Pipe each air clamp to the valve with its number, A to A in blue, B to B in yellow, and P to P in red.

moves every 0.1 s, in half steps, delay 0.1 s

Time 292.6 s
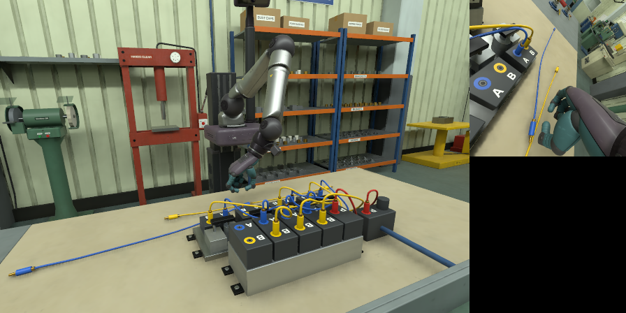C514 R503582449503599515403507478010t517529606i518565608m506543575r490540566l479539559e542459502

R499502504517546495500
R499502504517546495500
R500502502519544495500
R500502502519544495500
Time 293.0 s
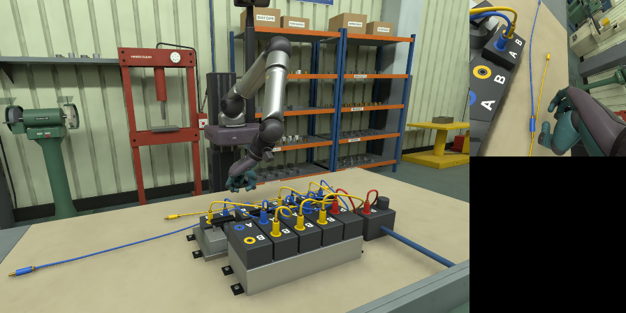C514 R503582450511597522401510506010t517529606i518565608m506543575r490540566l479539559e538463496

R500502502517544495500
R499502504517544495500
R497502504517546495500
R498502502517546495500
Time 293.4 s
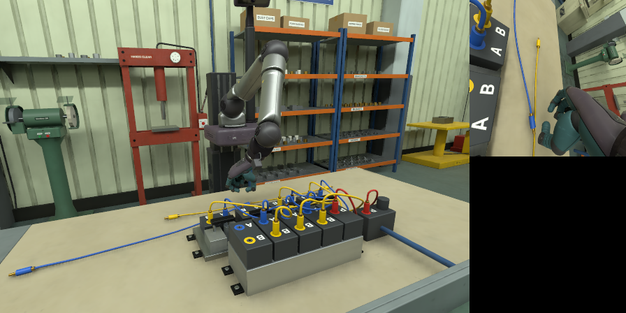C514 R504583451521593529407511535010t517529606i518565608m506543575r490540566l479539559e534467489

R498502502517546495500
R500502502517544493500
R499502504517544493500
R499502504517544495500
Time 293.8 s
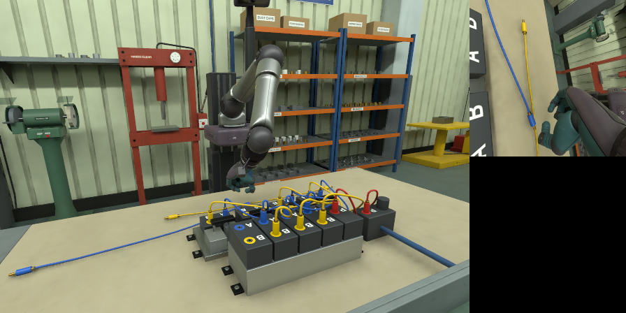C514 R505583451532590531420509559010t517529606i518565608m506543575r490540566l479539559e528472483

R500502502517546495500
R500502502517546495500
R500504502517546495500
R499508504517542495500
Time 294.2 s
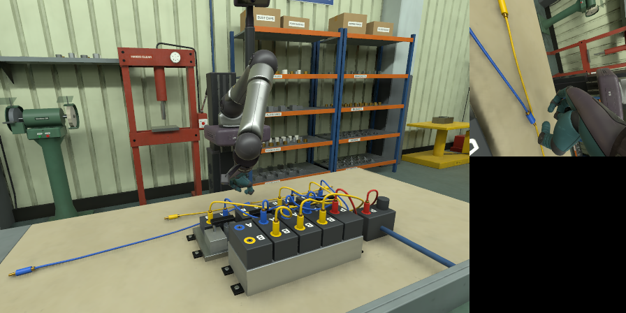C514 R505583451542586530436505577010t517529606i518565608m506543575r490540566l479539559e521477478

R499520504513532496500
R499528504509520497500
R499526504
R499514504500504498500
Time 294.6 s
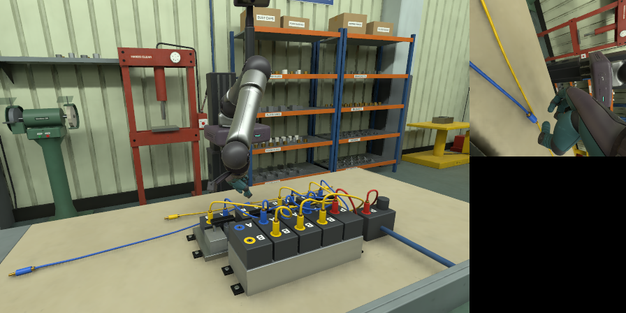C514 R505587451548583528451499587010t517529606i518565608m506543575r490540566l479539559e517482474

hold
hold
R500498502500500500500
hold
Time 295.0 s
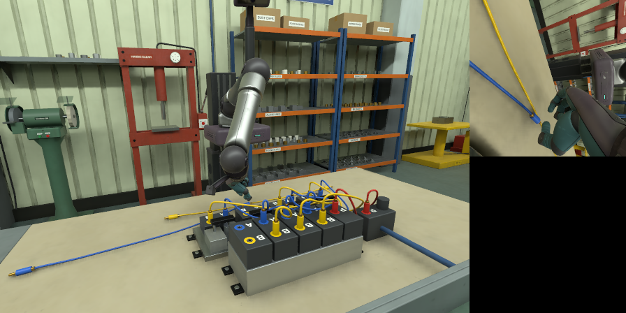C514 R505588451549583527452500587010t517529606i518565608m506543575r490540566l479539559e517482474

R500508500
R502522500
R504536501
R504542501500502498500
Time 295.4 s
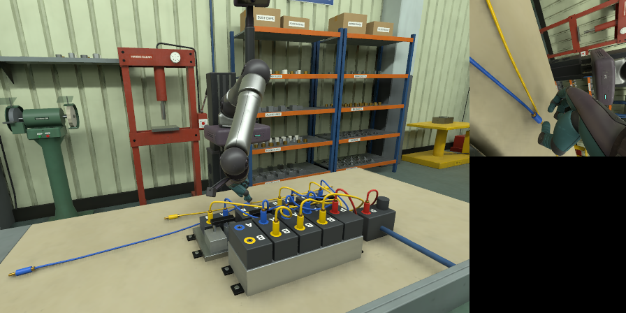C514 R506591451549583528451499587010t517529606i518565608m506543575r490540566l479539559e517485473

R502540502
R500532502
R500522502
hold
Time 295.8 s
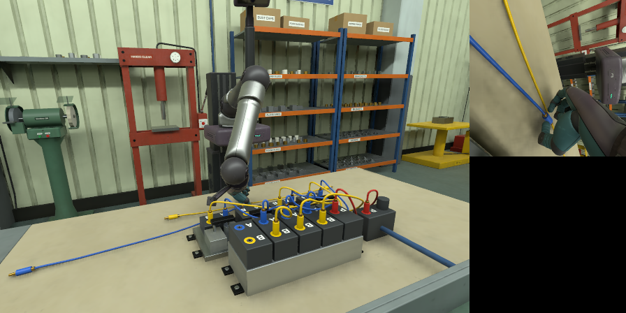C514 R506596451550582528452499588010t517529606i518565607m506543575r490540566l479539559e516489472

hold
hold
Rt500505500i500496501
hold
Ri500501501
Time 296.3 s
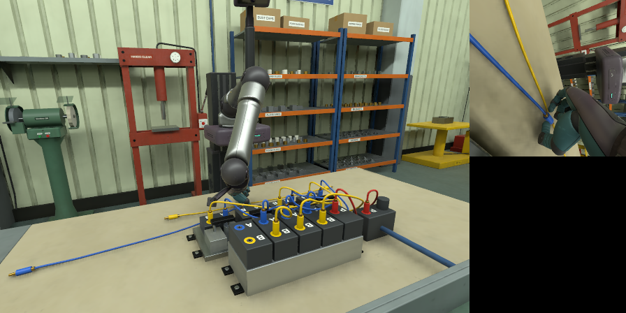C514 R506596451550582528452499588007t517532606i518564607m506543575r490540566l479539559e516489472

hold
hold
Rt500501500
Rt500500499i500497500m500500499
